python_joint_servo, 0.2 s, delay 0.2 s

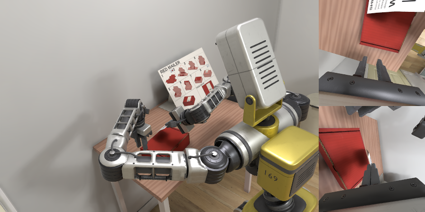R joints 89 2 -87 111 -145 95 0, 433 113 161, 79 23 -58, 55 16 82, 0. L joints 104 58 -95 105 -82 94 -26, 431 267 126, 0 0 -100, -96 -28 0, 28. Torso joints 369. Base. Camera -343 607 843, 73 -43 -53, -57 -81 -12
right.servo_j([1.551, 0.030, -1.527, 1.945, -2.533, 1.650, -0.007])
right.gripper.move(0.000)
left.servo_j([1.807, 1.008, -1.667, 1.830, -1.426, 1.642, -0.462])
left.gripper.move(0.028)
torso.move(0.369)
base.move(0.000, 0.000, 0.000)

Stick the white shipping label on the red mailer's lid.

right.servo_j([1.573, 0.034, -1.640, 1.998, -2.568, 1.619, 0.113])
left.servo_j([1.813, 0.999, -1.663, 1.827, -1.419, 1.649, -0.455])
torso.move(0.365)
